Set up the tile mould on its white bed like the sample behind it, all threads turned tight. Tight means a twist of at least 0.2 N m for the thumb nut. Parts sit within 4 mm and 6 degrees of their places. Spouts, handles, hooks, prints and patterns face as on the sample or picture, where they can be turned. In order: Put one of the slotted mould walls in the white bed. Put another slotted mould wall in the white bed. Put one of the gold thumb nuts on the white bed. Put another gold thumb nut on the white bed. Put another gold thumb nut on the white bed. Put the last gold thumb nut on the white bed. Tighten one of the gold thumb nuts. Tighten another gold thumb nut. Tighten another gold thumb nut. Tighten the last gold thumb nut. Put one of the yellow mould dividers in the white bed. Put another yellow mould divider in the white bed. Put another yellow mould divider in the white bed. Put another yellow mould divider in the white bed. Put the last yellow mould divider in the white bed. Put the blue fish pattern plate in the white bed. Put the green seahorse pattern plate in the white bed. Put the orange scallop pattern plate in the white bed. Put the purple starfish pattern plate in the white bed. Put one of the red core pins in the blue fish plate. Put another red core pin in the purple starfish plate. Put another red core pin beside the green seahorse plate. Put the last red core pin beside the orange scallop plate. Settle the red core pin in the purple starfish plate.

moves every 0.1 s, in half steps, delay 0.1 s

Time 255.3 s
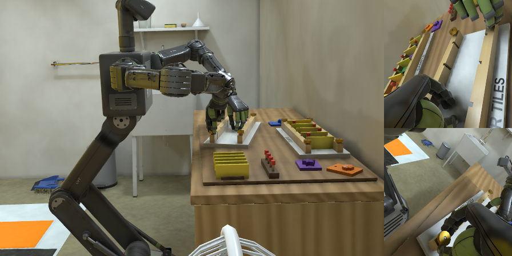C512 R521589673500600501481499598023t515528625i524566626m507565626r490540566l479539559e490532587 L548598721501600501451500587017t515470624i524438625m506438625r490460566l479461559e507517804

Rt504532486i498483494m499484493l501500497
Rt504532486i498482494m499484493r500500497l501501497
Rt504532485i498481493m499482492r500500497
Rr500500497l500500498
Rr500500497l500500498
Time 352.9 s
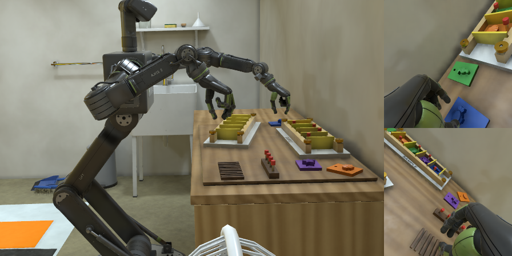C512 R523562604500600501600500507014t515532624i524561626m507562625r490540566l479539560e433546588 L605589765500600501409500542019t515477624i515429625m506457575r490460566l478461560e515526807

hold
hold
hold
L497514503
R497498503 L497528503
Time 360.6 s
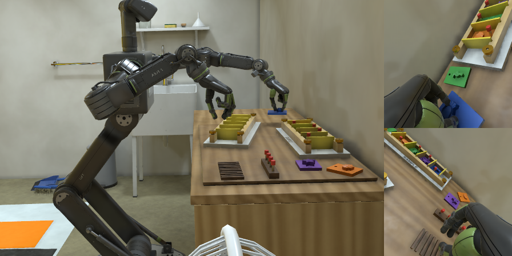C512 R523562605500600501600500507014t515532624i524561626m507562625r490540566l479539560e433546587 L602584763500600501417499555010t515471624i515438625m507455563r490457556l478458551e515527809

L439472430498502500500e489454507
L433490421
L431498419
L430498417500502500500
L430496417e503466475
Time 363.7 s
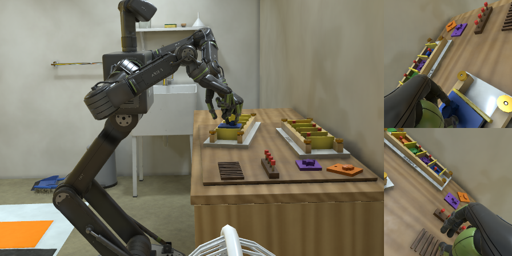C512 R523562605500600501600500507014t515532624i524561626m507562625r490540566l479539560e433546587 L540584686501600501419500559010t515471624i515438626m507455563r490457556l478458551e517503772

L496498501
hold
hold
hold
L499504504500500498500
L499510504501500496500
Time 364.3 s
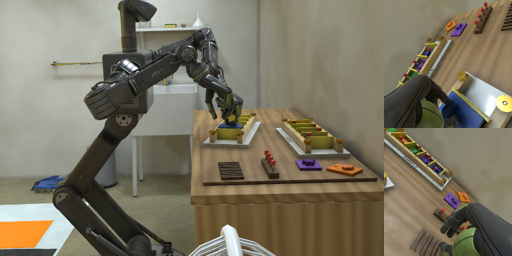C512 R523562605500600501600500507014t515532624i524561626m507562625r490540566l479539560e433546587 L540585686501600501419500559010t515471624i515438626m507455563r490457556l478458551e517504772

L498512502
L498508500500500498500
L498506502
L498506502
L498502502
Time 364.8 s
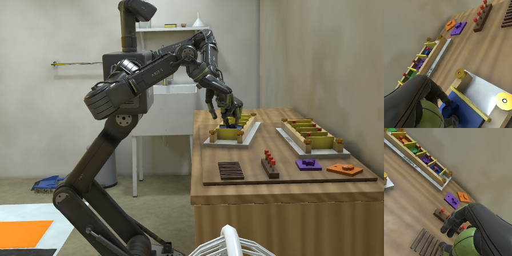C512 R523562605500600501600500507014t515532624i524561626m507562625r490540566l479539560e433546587 L540588686503600501419502559010t515471624i515438626m507455563r490457556l478458551e518505771

hold
hold
hold
L498514502498500500500e507518503
L498528502497500503500e514544509
L498530502497500503500
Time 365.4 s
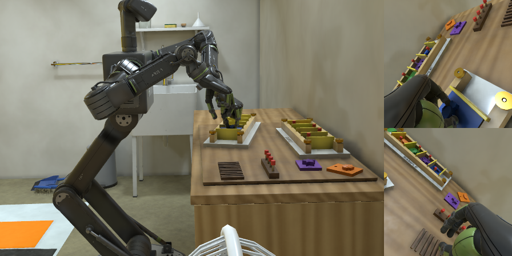C512 R523562605500600501600500507014t515532624i524561626m507562625r490540566l479539560e433546587 L540589686503600501419502559010t515471624i515438626m507455563r490457556l478458551e518507771

L498522502t501491498i501509498
L498510502t500497499i500503499
Lt500501500i500499500
Lt500503500i500497500
hold
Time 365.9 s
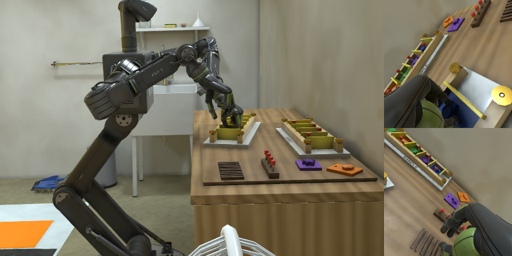C512 R523562605500600501600500507014t515532624i524561626m507562625r490540566l479539560e433546587 L541595686502600499419502559011t515472624i515437626m507455563r490457556l478458551e520513772

hold
Lt500499500i500498500m500500501r500501501l500500501
Lm500502503r500502503l500502504
Lr500502503
Lm500502503r500502503l501501503
Lm500500502r500500502
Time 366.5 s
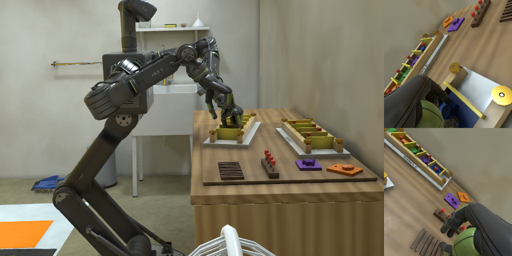C512 R523562605500600501600500507014t515532624i524561626m507562625r490540566l479539560e433546587 L541595686502600499419502559013t515473624i515433626m507457566r490459559l478460555e520513772

Lm500500502
hold
L497494503m500499502r500500501
L497478503
L498458502m500500502r500500502l500500501
L498438502m499500502r500500502l500500502
L498426502m499501503r500500502e485454507
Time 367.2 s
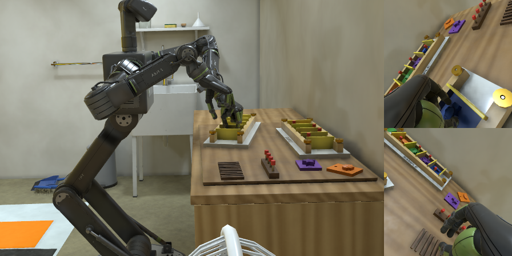C512 R523562605500600501600500507014t515532624i524561626m507562625r490540566l479539560e433546587 L540590686502600499419502559013t515473624i515433626m507456569r490459561l478460555e519511773

L498436502m500501503r500500502l500500502
L496456501m500500502r500500502
L498478502m500500502r500500502
Lm500499502l501500501
L498498502r500501501
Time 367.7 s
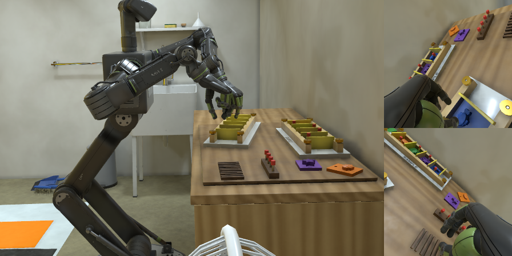C512 R523562605500600501600500507014t515532624i524561626m507562625r490540566l479539560e433546587 L540577686502600499419502559013t515473624i515433626m506457572r490459565l478460558e517503775

Lr500501501
Ll500501501
B501493493
B502482482
B503470471
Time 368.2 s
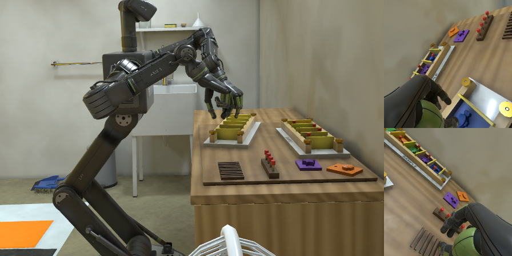C512 R521561601500600500600500505014t515532624i524561626m507562625r490540566l479539560e430546584 L540577682502600499420502561013t515473624i515433626m507457574r490460566l478461560e518503770

B504461462
B504454455
B504452452
B504453453
B504458458
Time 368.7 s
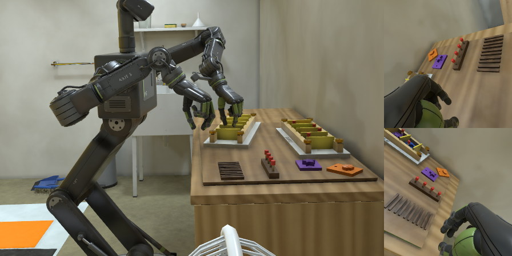C512 R503563565500600501600500490014t515532624i524561626m507562625r490540566l479539560e413546567 L534577643501600499430501572013t515473624i515433626m507457574r490460566l478461560e525503739

B503467467
B502478478
B501490489
B502493492
B506486484
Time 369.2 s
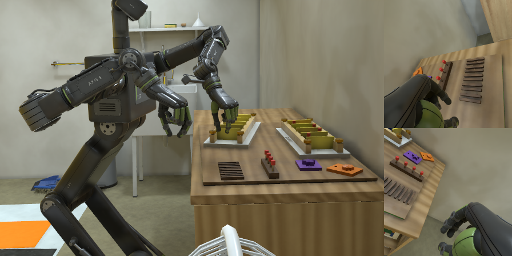C512 R489562547501600500598500481014t515532624i524561626m507562625r490540566l479539560e397545553 L527577621501600499437502578013t515473624i515433626m507457574r490460566l478461560e528503713

B511473471
B514462460
B516454453
B518452450
B517454452
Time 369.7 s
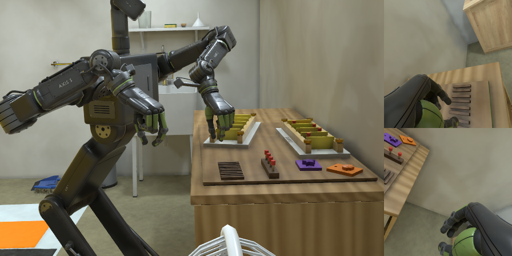C512 R472562520500600501595500468014t515532624i524561626m507562625r490540566l479539560e384546542 L519577589501600499448501586013t515473624i515433626m507457574r490460566l478461560e531503685

B515460458
B511469467
B507481479
B502493491
hold
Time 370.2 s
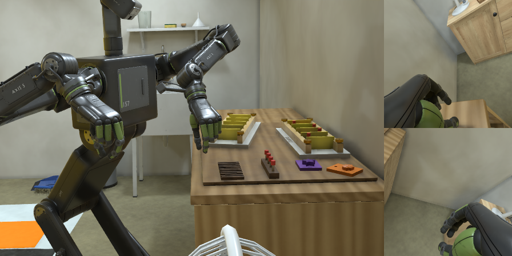C512 R452562499501600501590500456014t515532624i524561626m507562625r490540566l479539560e365546530 L507577561501600499459501591013t515473624i515433626m507457574r490460566l478461560e532502651

hold
hold
hold
hold
hold
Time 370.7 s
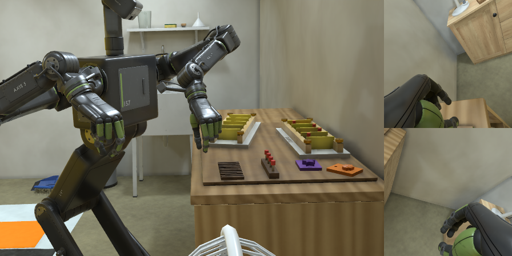C512 R452562500500600500590500456014t515532624i524561626m507562625r490540566l479539560e365546530 L508577562501600499459502591013t515473624i515433626m506457574r490460566l478461560e532503651

hold
hold
hold
L507486515500496500500t500506500i500495499
L517476531500492500500
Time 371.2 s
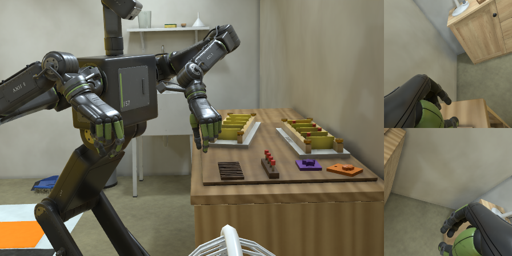C512 R452562500501600500590500456014t515532624i524561626m507562625r490540566l479539560e365546530 L508577562501600499459502591013t515473624i515433626m506457574r490460566l478461560e532503650

R498498502 L533478556500486500500i500496500
L549488579500482500500e521484567
L555494590500478500500e521486577
L556496592500476500500e520490580
L558498594500476500500e516494582
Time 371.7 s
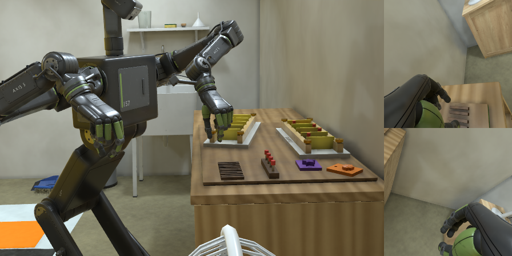C512 R452562500501600500590500456014t515532624i524561626m507562625r490540566l479539560e365546530 L520573580501600498445502583021t515478624i515428626m506457574r490460566l478461560e536499666

L558498592502476500500e513498583
L556500592502474500500e509504584
L556500592500472500500e503504585
L558498594500472500500e497504587
L558498594502472500500
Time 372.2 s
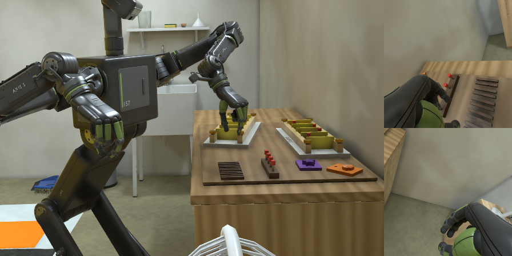C512 R452562500501600500590500456014t515532624i524561626m507562625r490540566l479539560e365546530 L537573607501600498424502565021t515478624i515428626m506457574r490460566l478461560e539499695

L558498594502470500500
L556498592502470500500
L556498592500470500500e481518578
L558498592500470500500e479528581
L558498594502470500500e480546576
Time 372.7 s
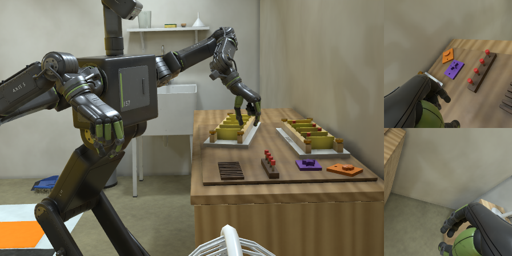C512 R452562500501600500590500456014t515532624i524561626m507562625r490540566l479539560e365546530 L552573630502600499410502544021t515478624i515428626m506457574r490460566l478461560e537504714

L558500594502468500500e477544573
L558500592500468500500e474544565
L559498591500468500500e472544558
L558500592502468500500
L558498592502468500500
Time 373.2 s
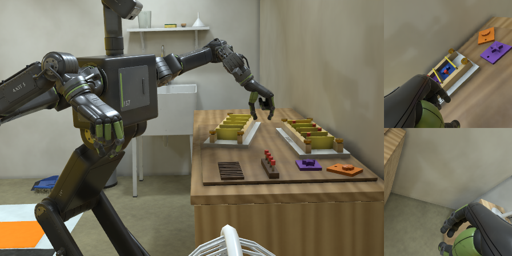C512 R452562500501600500590500456014t515532624i524561626m507562625r490540566l479539560e365546530 L568573655501600500401501515021t515478624i515428626m506457574r490460566l478461560e530516734

L558498592500468500500
L558498592500468500500
L558500592502470500500
L558500592502470500500
L558498592500468500500
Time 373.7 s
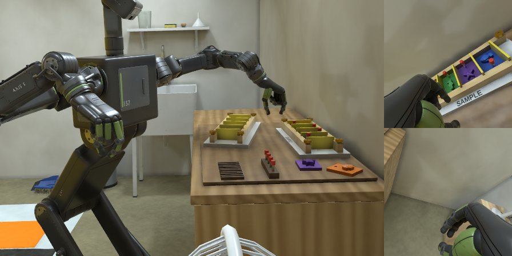C512 R452562500501600500590500456014t515532624i524561626m507562625r490540566l479539560e365546530 L584573680501600501401501486021t515478624i515428626m506457574r490460566l478461560e522524744

L557498590500468500500
L557498590502470500500
L558498592502472500500
L558498592500472498500
L557498590500472498500
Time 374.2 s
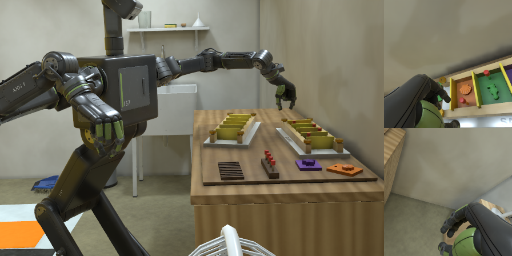C512 R452562500501600500590500456014t515532624i524561626m507562625r490540566l479539560e365546530 L600573705500600501409500458021t515478624i515428626m506457574r490460566l478461560e519527747

L557498590502472500500
L557498588502474500500
L557500588502474498500e520486479
L557504588502476498500e528482471
L551524579500476498500
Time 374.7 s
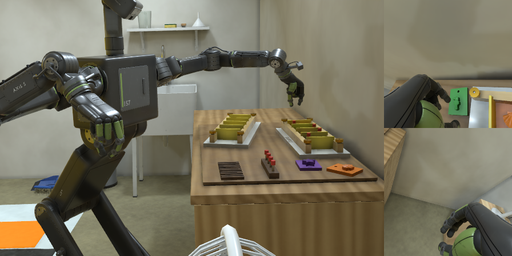C512 R452562500501600500590500456014t515532624i524561626m507562625r490540566l479539560e365546530 L615573730500600501423501437021t515478624i515428626m506457574r490460566l478461560e523526744

L541550563500478500500
L527562537502482500500
L514558515502488498500
L503542503502492498500
L498524500
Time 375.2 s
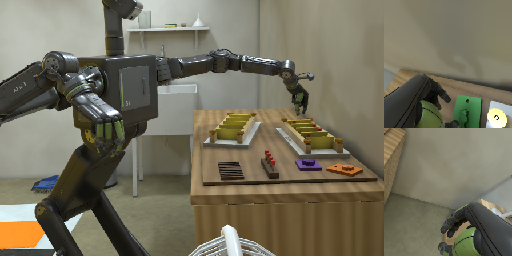C512 R452562500500600500590500456014t515532624i524561626m507562625r490540566l479539560e365546530 L623587742500600501434501425021t515478624i515428626m506457574r490460566l478461560e531526735

hold
hold
hold
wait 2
L499498496
hold
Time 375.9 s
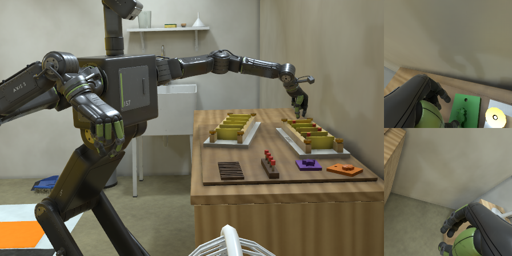C512 R452562500500600500590500456014t515532624i524561626m507562625r490540566l479539560e365546530 L623589742500600502435501424021t515478624i515428626m506457574r490460566l478461560e531527734

hold
hold
L498514498498498500500
L498528498
L498530500
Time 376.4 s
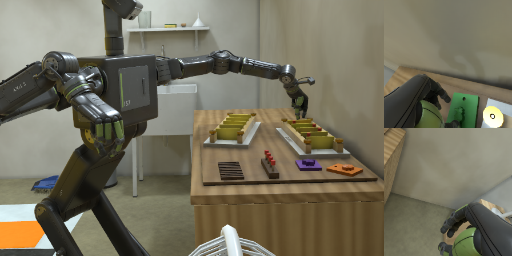C512 R452562500501600500590500456014t515532624i524561626m507562625r490540566l479539560e365546530 L623591741500600501435500424021t515478624i515428626m506457574r490460566l478461560e532528734

L498526500
L498522500
L498518500t500495500i499506500
L498512500
Lt500495500i500506500
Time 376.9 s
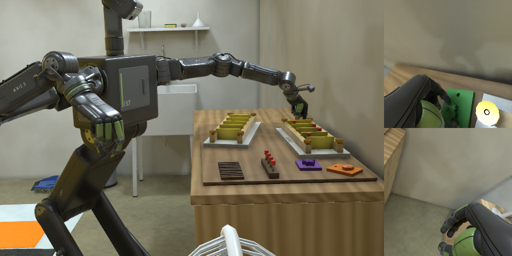C512 R452562500500600500590500456014t515532624i524561626m507562625r490540566l479539560e365546530 L623598741500600501435500424018t515476624i515430626m506457574r490460566l478461560e533530733

L500500500t500496500i501507500
Lt500499500i501507500
Lt500497499i500505498
Lt501492498i501508497m500500498r500499498l500500498
Lt501487496i501510496m500500497r500500497l501500497
